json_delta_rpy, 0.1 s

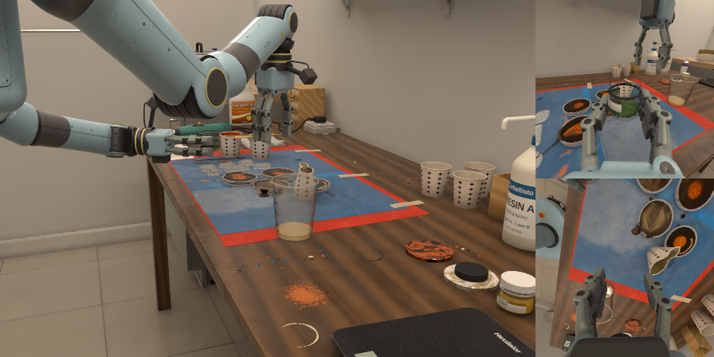R 605 -261 921, 0 2 -100, 94 -34 -1, 60. L 619 -97 885, 34 -94 0, -94 -34 0, 47. Camera -356 -695 1144, 87 41 -29, 42 -91 0

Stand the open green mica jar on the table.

{"right": {"position": {"x": 2.5, "y": 23.3, "z": 4.8}}, "left": {"grip": 0.36}}
